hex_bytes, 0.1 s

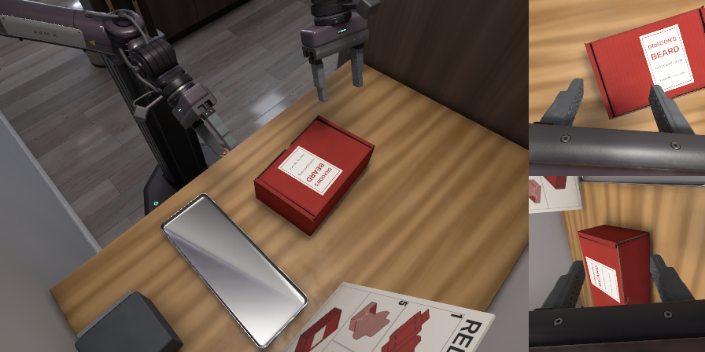R -103 514 413, 58 61 -53, -45 79 41, 70. L 129 439 490, 20 91 -37, -89 0 -46, 70. Base. Camera 1448, -3 84 55, 100 4 0

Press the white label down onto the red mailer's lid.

done
